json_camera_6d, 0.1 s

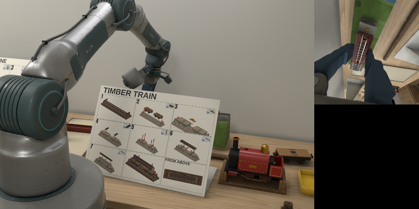R -55 0 1458, -24 89 40, -32 31 -89, 32. Base. Camera 1439, 1 -94 -33
{"arm": {"position": [-0.055, 0.000, 1.458], "rotation": [0.917, 0.339, -0.209, -0.320, 0.313, -0.894], "gripper": 0.032}, "base": [0.000, 0.000, 0.000]}

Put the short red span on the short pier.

{"arm": {"position": [-0.055, 0.001, 1.458], "rotation": [0.917, 0.339, -0.210, -0.320, 0.312, -0.894], "gripper": 0.051}, "base": [0.000, 0.000, 0.000]}
